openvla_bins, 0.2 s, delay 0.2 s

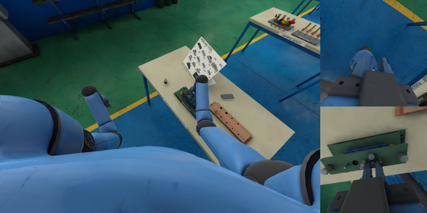R 269 -64 890, 0 47 88, 55 74 -39, 15. L -413 17 820, 0 47 88, 65 -67 36, 44. Base. Camera 875, 0 -47 -88

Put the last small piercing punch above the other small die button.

128 128 128 128 128 128 26 128 128 128 128 128 128 120 128 128 128
